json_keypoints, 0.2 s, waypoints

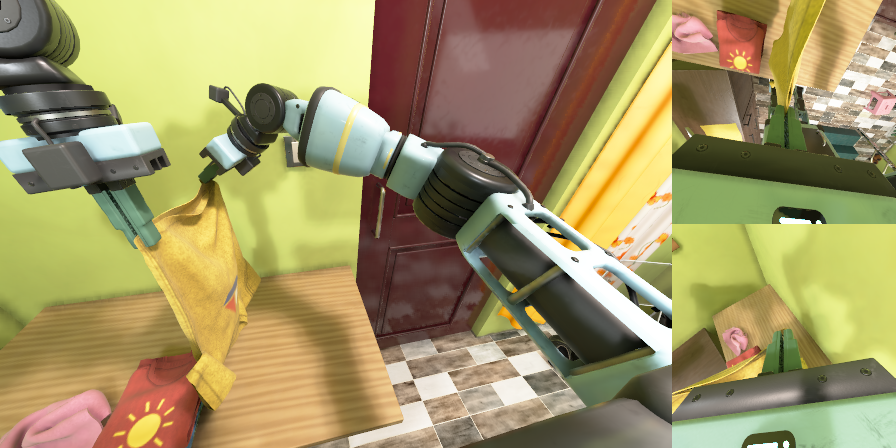R 580 147 467, 32 74 -59, 92 -39 1, 3. L 362 166 472, -9 -10 -99, -1 -99 10, 3. Base. Head -12 33. Camera 94 -19 634, 82 -17 -55, -21 -98 0
{"right": {"points": [541.0, 57.9, 538.3, 569.2, 151.1, 467.3, 590.0, 142.2, 467.5]}, "left": {"points": [373.0, 178.1, 590.9, 362.1, 154.8, 473.1, 362.3, 177.2, 470.8]}, "base": [0.0, 0.0, 0.000], "head": [-0.210, 0.576]}

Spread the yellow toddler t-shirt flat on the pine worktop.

{"right": {"points": [541.2, 60.9, 538.0, 570.7, 153.6, 466.9, 589.1, 145.7, 467.1]}, "left": {"points": [373.0, 180.5, 590.6, 361.9, 158.6, 472.7, 362.2, 178.5, 470.7]}, "base": [0.3, 0.0, -0.003], "head": [-0.208, 0.580]}
